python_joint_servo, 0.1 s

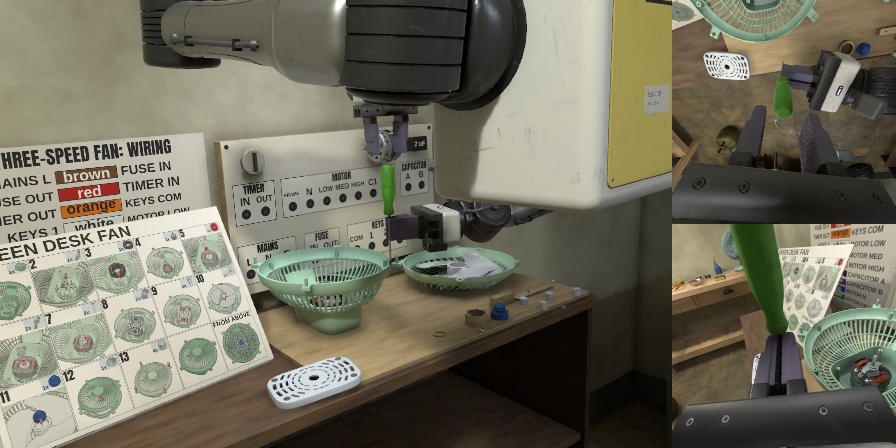R joints 37 55 -81 127 -97 -12 -37, 373 -67 223, 41 91 0, 91 -41 0, 3. L joints 99 9 -90 111 99 -88 78, 375 -61 364, 0 0 -100, -40 -91 0, 36. Torso joints 429. Base. Camera -314 591 431, 77 -60 -20, -62 -78 -6
right.servo_j([0.654, 0.958, -1.417, 2.211, -1.695, -0.210, -0.650])
right.gripper.move(0.003)
left.servo_j([1.724, 0.162, -1.578, 1.936, 1.723, -1.534, 1.354])
left.gripper.move(0.036)
torso.move(0.429)
base.move(0.000, 0.000, 0.000)

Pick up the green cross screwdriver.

right.gripper.move(0.000)
left.servo_j([1.718, 0.164, -1.588, 1.945, 1.704, -1.526, 1.361])
